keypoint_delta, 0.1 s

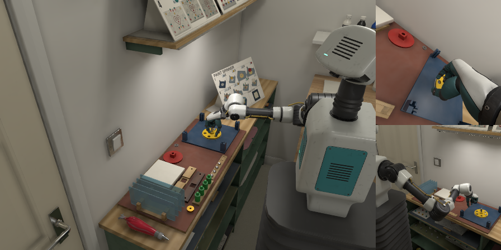R 123 869 1293, 0 100 1, -87 0 48, 14, tips 15 27 124, 15 67 125, 6 44 74, -10 41 66, -21 39 59. Base. Camera 970, -1 54 84, 100 1 0

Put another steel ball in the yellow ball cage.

R507507450495500498505501497t500500500i500500500m500500500r500500500l500500500 B500500500
